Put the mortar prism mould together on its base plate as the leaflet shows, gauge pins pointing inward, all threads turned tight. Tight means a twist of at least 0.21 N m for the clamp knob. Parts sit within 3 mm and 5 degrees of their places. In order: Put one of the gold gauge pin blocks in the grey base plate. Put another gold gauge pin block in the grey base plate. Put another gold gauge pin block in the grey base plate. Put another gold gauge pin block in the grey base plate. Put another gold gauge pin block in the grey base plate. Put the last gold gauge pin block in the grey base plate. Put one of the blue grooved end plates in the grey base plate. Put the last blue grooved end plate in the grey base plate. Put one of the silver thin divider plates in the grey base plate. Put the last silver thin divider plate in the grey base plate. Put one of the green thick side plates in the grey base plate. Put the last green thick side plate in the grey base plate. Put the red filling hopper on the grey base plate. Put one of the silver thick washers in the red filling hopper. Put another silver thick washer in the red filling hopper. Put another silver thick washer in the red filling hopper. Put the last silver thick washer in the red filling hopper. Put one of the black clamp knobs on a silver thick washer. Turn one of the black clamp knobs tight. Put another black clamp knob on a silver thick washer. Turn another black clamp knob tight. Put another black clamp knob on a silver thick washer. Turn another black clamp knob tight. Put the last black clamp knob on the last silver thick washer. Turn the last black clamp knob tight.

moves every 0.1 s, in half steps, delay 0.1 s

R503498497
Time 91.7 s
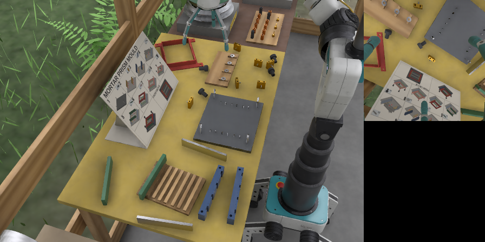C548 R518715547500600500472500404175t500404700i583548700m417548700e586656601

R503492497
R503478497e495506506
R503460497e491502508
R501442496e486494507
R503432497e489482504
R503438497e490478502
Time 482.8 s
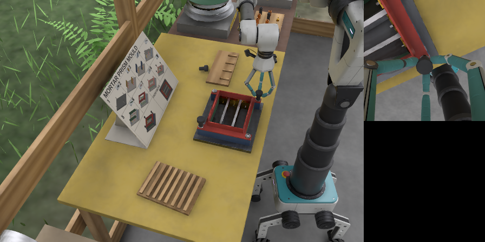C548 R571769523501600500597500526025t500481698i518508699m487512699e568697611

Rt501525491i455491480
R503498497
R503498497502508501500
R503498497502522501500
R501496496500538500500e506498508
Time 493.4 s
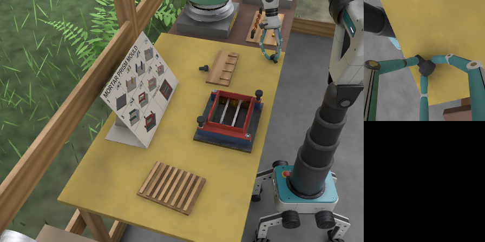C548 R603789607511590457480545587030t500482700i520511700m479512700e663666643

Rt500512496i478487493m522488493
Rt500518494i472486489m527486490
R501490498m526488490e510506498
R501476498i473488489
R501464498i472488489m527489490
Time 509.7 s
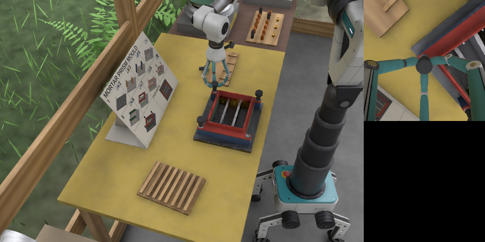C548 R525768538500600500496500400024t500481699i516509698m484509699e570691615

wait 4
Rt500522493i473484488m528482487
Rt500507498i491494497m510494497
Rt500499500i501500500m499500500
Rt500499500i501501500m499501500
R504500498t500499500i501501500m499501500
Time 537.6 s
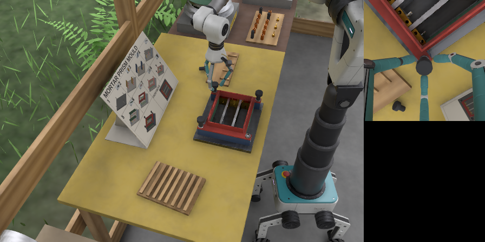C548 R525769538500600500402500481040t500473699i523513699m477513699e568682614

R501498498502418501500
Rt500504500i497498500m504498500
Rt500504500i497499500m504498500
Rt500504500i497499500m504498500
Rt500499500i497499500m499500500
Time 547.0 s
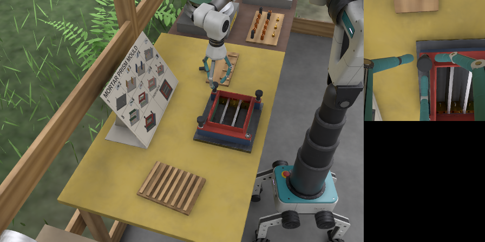C548 R525765539499600500566501425047t500470700i526515700m474515700e570689616

R501484558510406513500
R502494561513402513500
R503500562515400513500
R503502562518400512500
R502502561521400512500
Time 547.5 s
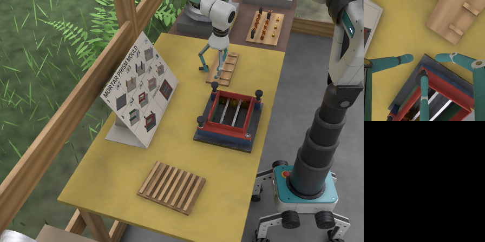C548 R524761552488599503597512481048t500469699i526515700m474515700e579683625

R502502561522400511500
R502502561525400510500
R502502561526402509500e560484537
R503502562529402509500e562480535
R502502564531404510500
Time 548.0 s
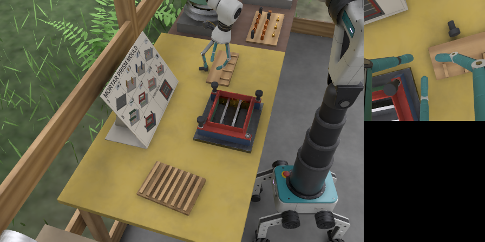C548 R524762565477597506584517551048t500469699i526515700m474515700e590681633

R503502562534404510500
R503502562536404507500
R502502561539404506500
R502510561542406506500
R501522558542410506500
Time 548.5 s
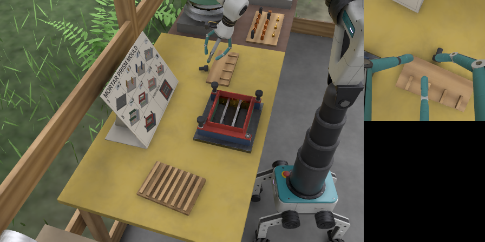C548 R523763579466594509530502595048t500469699i526515700m474515700e603678639

R503548549537424505500
R502570538529442503500
R502576523517464501500
R501566508
R503542500
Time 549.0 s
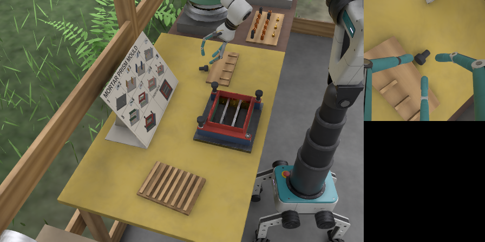C548 R522773589458590511481479596048t500469699i526515700m474515700e611679642

hold
hold
hold
hold
R493512502502500501500
R486528507502502501500e488500498
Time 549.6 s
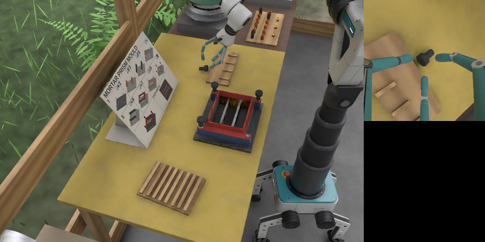C548 R522778590457590511478478595048t500469699i526515700m474515700e610681642

R481540507
R479544506
R479542503
R482538503
R490526502
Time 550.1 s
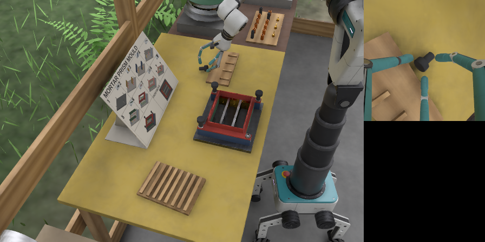C548 R518786591457590512479477595048t500469699i526515700m474515700e605683640

hold
R500502500
hold
hold
hold
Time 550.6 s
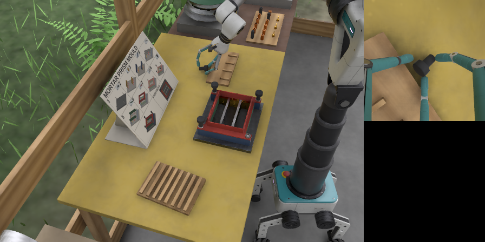C548 R516790592457589512479477595048t500469699i526515700m474515700e604684639

Rt500504500i495497499m505497499
hold
Rt500504501i495497500
Rt500504500i496498500m503498500
Rt500505500i496498500m503498500
Rt500506500i496498500m503498501
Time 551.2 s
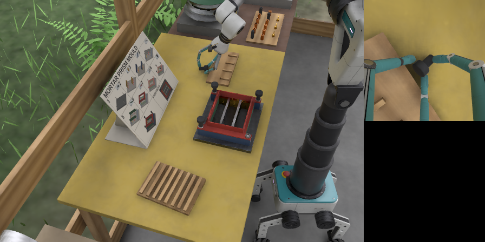C548 R516790592457589512479477595036t500475700i520512700m479512699e604684639

Rt500505500i496498500m503498500
Rt500501500i499500500m501499500
Rt500507497i491494496m510494496
Rt500515495i482489493m519488493
Rt500520493i476485490m525485490
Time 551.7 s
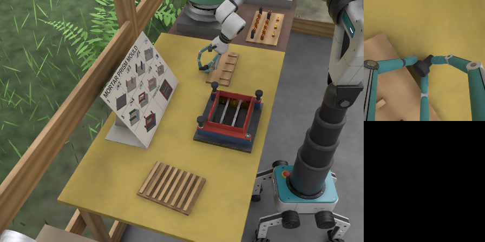C548 R516790592457589512479477595030t500479700i517510699m481512700e604684639

Rt500518494i478487491m524484490
R504494498500500500500i480488492
R504480498i481490493m524482489
R503466497
R503458497i483494495m522481490
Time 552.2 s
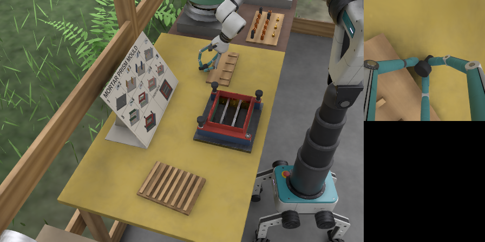C548 R516788592456589512480477595023t500482698i512506697m483513699e604684639

R503462497
R503474497i484496495m522481490
hold
hold
hold
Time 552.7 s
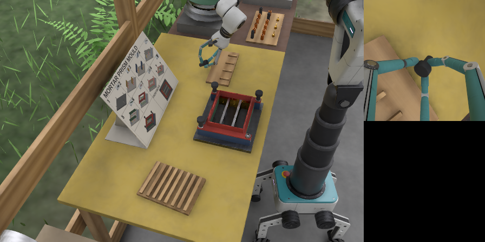C548 R516782592457589512479477595022t500482698i511506697m481512699e606682640

Rt500511497i492500498m515484493
R501496496i492501498
R496494486498500490500m517483492
R489488473495500478500t499511497i494499499m520483492
R477482450489500460500
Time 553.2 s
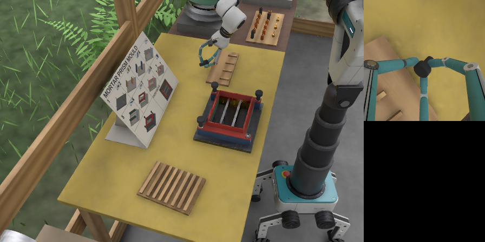C548 R516782591458590512479478595023t500481698i509507697m479511699e605682640

R468476429486500444500
R459470412482500431500t499511497i495500499m521484491
R455466401480500424500
R455466395478500420500
R457468395478500422500t499512497i496500499m521483491
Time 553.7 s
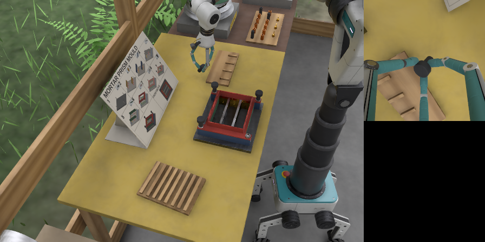C548 R512779578496600503474496597023t500481698i510507698m480511699e583683628

R461480406479500431500
R470492420483500442500
R480508442489500457500
R488518461493500471500
R495528478496500483500
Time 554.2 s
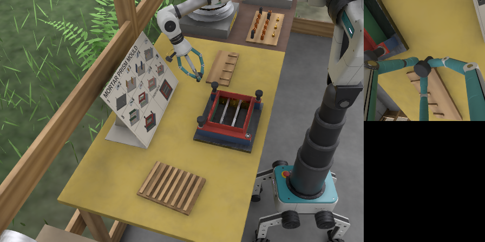C548 R507775558543590490478521595023t500481699i510507698m480511699e557690599

R497534487
R499536494500500497500
R501536496
R503534497
R503532497t499512496i497500499
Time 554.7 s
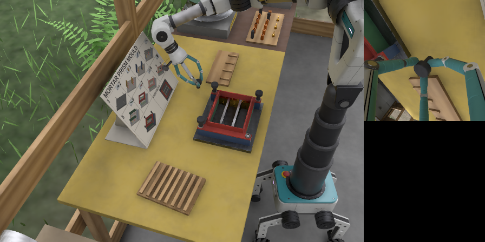C548 R507782555550586488480525595023t500481699i510507698m480511699e553696589

R504522498
hold
hold
hold
hold
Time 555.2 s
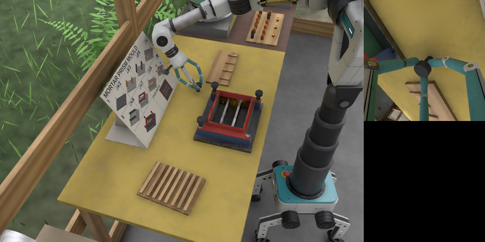C548 R507787555550586488480524595023t500481698i510507698m480511699e553698587

hold
Rt500506499i498500500m511491496
Rt500501500i500500501m500500501
Rt500499500i501501500m499500500
Rt500499500i502501500m499500500
Rt500498499i502502499m499500499
Rt500497500i503502500m498501500
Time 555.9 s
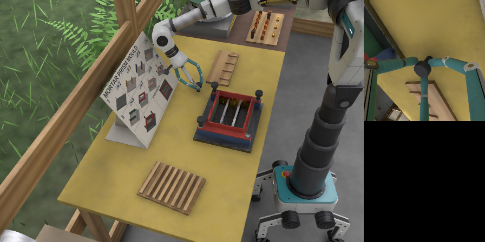C548 R507787556550586489480524595027t500480699i512508698m478513700e553698587

Rt500491500i511506501m493504499
Rt500492501i512506502m495503500
Rm498501500
Ri505502501
R504494498502500504500
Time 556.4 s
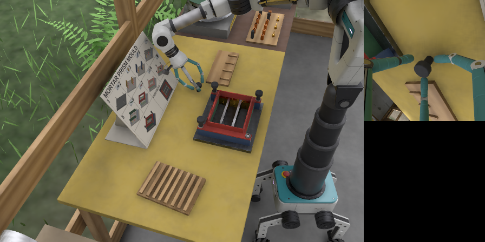C548 R507787555550586489480524595046t500471699i524515699m473516699e553698587

R505490497503500513500
R508486499507500526500t500499500
R514484499510500542500e545456599
R520486498512500554500
R522488495513500560500
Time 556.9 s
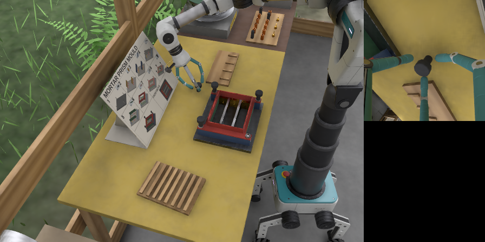C548 R506786556539592492477518596048t500470699i526515700m474515700e557694597

R522490492511500556500
R518490491509500546500
R514494493507500532500
hold
hold
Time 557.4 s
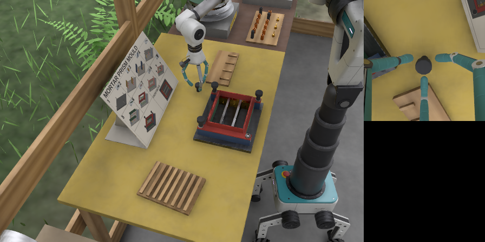C548 R507785556503600500473501596048t500469699i526515700m474515700e568686614

hold
hold
Rt500502500i497498500m503499500
Rt500504500i496497500m504498500
Rt500504500i496497500m504498500
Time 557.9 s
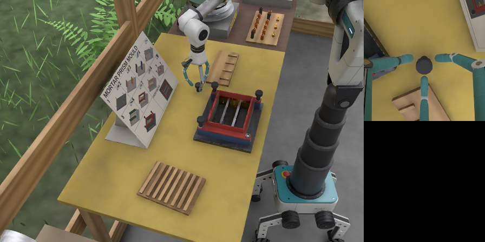C548 R508785556500600500473500596045t500471699i524514700m475514699e569686615

Rt500504500i496497500m504497500
Rt500504500i495498500m504497500
Rt500504500i495498500m504498500
Rt500504500i495498500m504498500
Rt500504500i496497500m504498500
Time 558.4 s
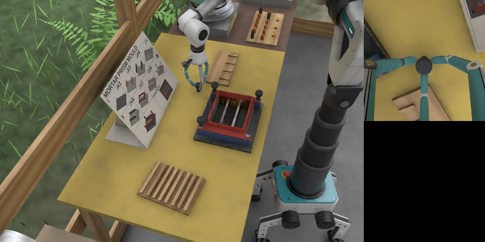C548 R508785556500600500473500596030t500477699i518510700m481511699e569686615

Rt500504500i500499500m501500500
Rt500510497i486492495m513493495
Rt500520492i472484487m527484488
Rt500529488i461478480m537477481
Rt500528489
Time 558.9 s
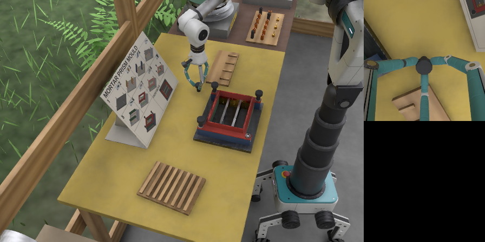C548 R508785556500600500473500596025t500481698i515510699m483510699e568686615

Rt500527490i464478481
R501492498i464477481
R501476498m537478482
R501452498
R503416497
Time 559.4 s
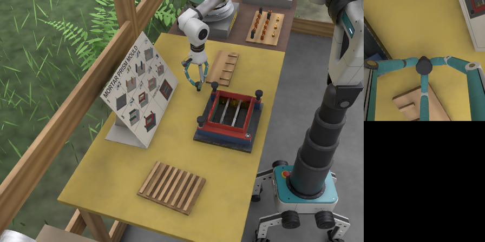C548 R508783556500600500473500596024t500481698i515510699m483510699e569685615

R503384497
R506360489500496500500
R515354476500486500500
R534384440500460500500
R556426404500432500500
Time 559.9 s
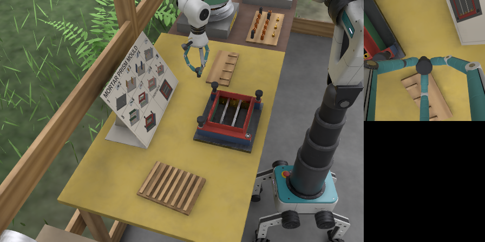C548 R509759554500600500469500595024t500481698i515510699m484510699e570676617

R572464375500412500500e467480465
R578484362499402502500
R580494356499400502500
R583498356499398502500
R583498356500398500500
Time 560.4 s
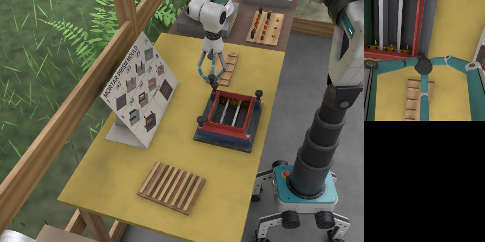C548 R523752528499600499419499558024t500481698i515510699m484510699e563672610

R582498357500398500500
R583498359499398502500
R583498359499398502500e449496398
R583498359497400503500e452496388
R580498359500402503500
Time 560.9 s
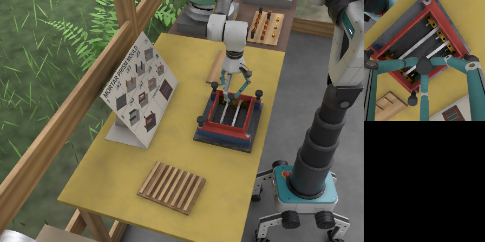C548 R540752499498600498401498488024t500481698i515510699m484510699e551672590

R575506372500410503500
R563512389500420503500
R549530419499440502500
R535548446499460502500
R519558471
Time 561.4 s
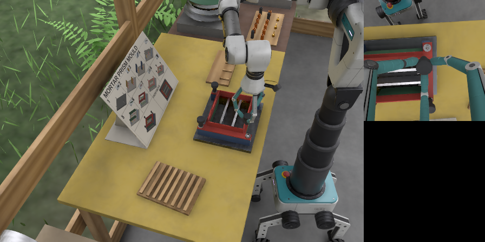C548 R553756476498600498424497435024t500481698i515510699m484510699e544673566

R509554486
R504536495
hold
R501506498499498502500
hold
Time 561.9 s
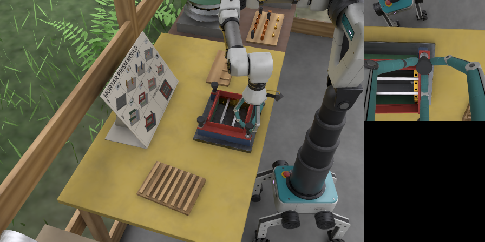C548 R555764473498600497428496431024t500481698i515510699m484510699e543678562

hold
hold
R503502497501500498500
R501504496
R501506496503500497500t500526490m537479481
R501508496
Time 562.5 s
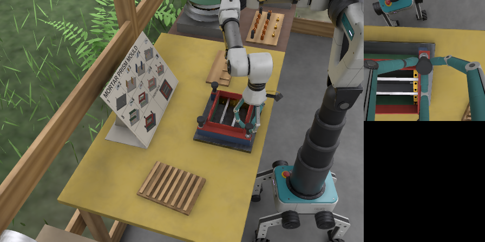C548 R554765473498600497428496430024t500481698i515510699m484510699e543679562

R501508496
R501508496
R500504497
R498502499
R500500497
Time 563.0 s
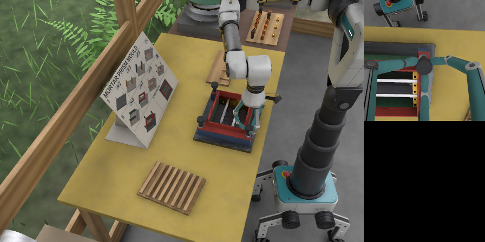C548 R554767473499600498428498430024t500481698i515510699m484510699e543680561

R502500494
R507500495
R507500498
R506500502
R502500504
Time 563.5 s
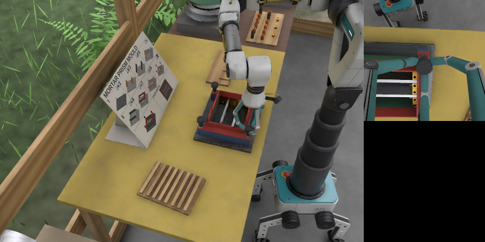C548 R554767473499600498428498430024t500481698i515510699m484510699e543680561

R499500502
R498500499
R501502496
R503504497
Rt500525491i462478480m536478481
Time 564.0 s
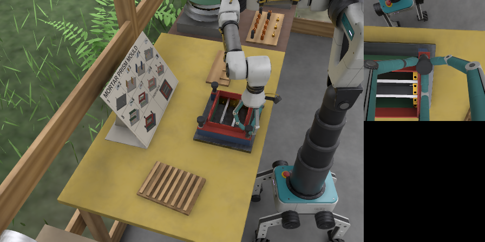C548 R554767473499600498428497430024t500481698i515510699m484510699e543681561

hold
hold
R501500498504544498500
R501500498505590497500
R503500497505628497500
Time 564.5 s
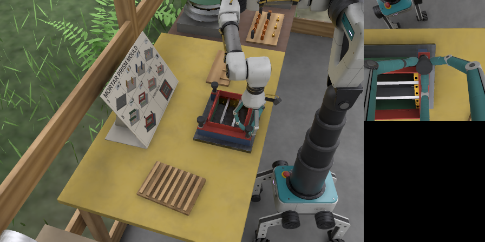C548 R554768473499600499421498439024t500481698i516509699m484510698e543681561

R501500498503642500500
R501500498500648500500
R503500500500650500500
R503500500500650500500t500526491i462479481m535477482
R504500498500650500500
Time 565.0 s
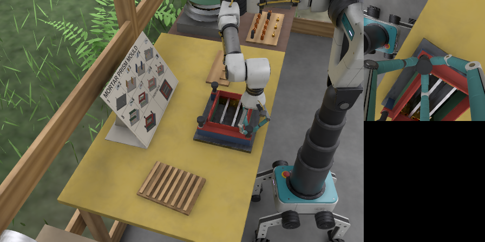C548 R554768473500600500407500536024t500481698i516509699m484510698e543684560

R504500498500650500500
R504500498500650500500
R503500497500650500500
R503500497500650500500
R503500497500652500500
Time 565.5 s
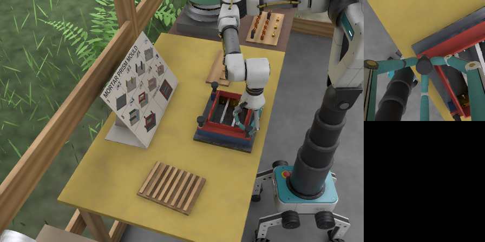C548 R554768473500600500487500599024t500481698i515509699m484510698e544687560

R503500497500652500500e503518505
R503500497500650500500
R503500497500650500500i462479480
R503500497500650500500
R503500497500650500500
